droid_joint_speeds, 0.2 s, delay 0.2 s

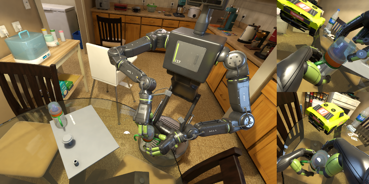R joints 76 25 -89 102 45 -60 81, 504 33 153, -6 30 -95, 98 18 0, 47, tips 15 16 124, 23 78 125, 6 78 125, -10 42 56, -22 41 51. L joints 18 35 -48 98 9 -16 103, 502 45 59, 23 -88 -42, -97 -25 0, 53, tips 16 -13 125, 21 -81 125, 4 -81 125, -12 -77 122, -28 -76 109. Torso joints 424. Base. Camera 855 182 693, -65 -42 -64, -60 80 8

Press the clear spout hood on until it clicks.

[-0.05, -0.01, -0.01, -0.04, -0.04, 0.04, -0.01, 0.67, 0.000, 0.000, 0.000, 0.000, 0.000, 0.000, 0.000, 0.000, 0.000, 0.000, 0.000, 0.000, 0.000, 0.000, 0.000, 0.01, 0.00, -0.01, -0.01, 0.01, 0.00, 0.00, 0.60, 0.000, 0.000, 0.000, 0.000, 0.000, 0.000, 0.000, 0.000, 0.000, 0.000, 0.000, 0.000, 0.000, 0.000, 0.000, 0.000, 0.000, 0.000, 0.00]
